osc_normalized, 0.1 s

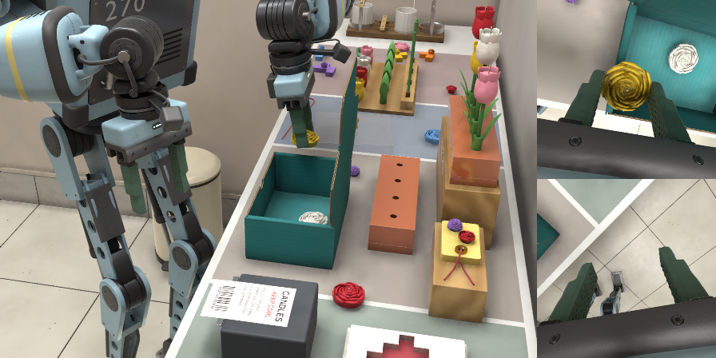R 523 -334 1023, 14 0 -99, 0 -100 0, 66. L 501 7 980, 17 9 -98, 52 -86 1, 46. Base. Camera 1205 -852 1547, -58 63 -51, 74 68 0

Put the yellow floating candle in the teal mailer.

[0.000, 0.000, 0.000, 0.000, 0.000, 0.000, -0.19, 0.025, -0.068, -0.009, 0.003, -0.002, -0.014, 0.33, 0.000, 0.000, 0.000]
